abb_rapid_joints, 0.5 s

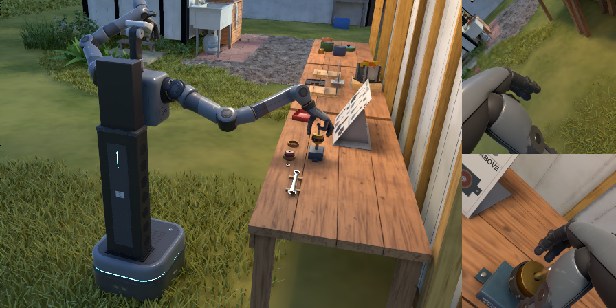R joints -32 66 62 72 43 -78 29, 155 -890 974, -1 -1 -100, 17 -99 1, 69, tips 17 4 124, 27 89 125, 6 90 124, -13 40 67. L joints 98 70 -50 101 85 -98 52, 578 184 1253, 0 0 -100, -100 -1 0, 96, tips 17 13 122, 29 -106 123, 6 -107 125, -18 -107 121. Torso joints 568. Base. Camera -1840 -1071 1719, 87 27 -41, 31 -95 4
T_ROB_R: MoveAbsJ [-32.3,66.2,62.2,72.2,43.1,-78.2,28.9], vmax, fine, tool0;
T_ROB_R: g_MoveTo 69.2;
T_ROB_R: Set_thumb [16.8,3.6,123.8];
T_ROB_R: Set_index [27.4,89.2,125.2];
T_ROB_R: Set_middle [5.6,89.6,124.3];
T_ROB_R: Set_ring [-13.1,40.1,66.7];
T_ROB_L: MoveAbsJ [97.7,70.3,-49.9,100.7,85.3,-98.5,52.3], vmax, fine, tool0;
T_ROB_L: g_MoveTo 96.0;
T_ROB_L: Set_thumb [16.9,12.7,121.9];
T_ROB_L: Set_index [29.1,-106.0,123.5];
T_ROB_L: Set_middle [5.6,-106.9,124.6];
T_ROB_L: Set_ring [-18.0,-107.0,121.0];
Set_torso [568.5];
Set_base [0.0,0.0,0.0];

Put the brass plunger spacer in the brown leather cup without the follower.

T_ROB_R: MoveAbsJ [-32.1,65.7,61.8,72.3,42.9,-77.7,28.9], vmax, fine, tool0;
T_ROB_R: g_MoveTo 61.9;
T_ROB_R: Set_thumb [16.8,7.6,123.8];
T_ROB_R: Set_index [27.4,86.1,125.1];
T_ROB_R: Set_middle [5.6,84.5,124.9];
T_ROB_R: Set_ring [-13.1,40.1,66.8];
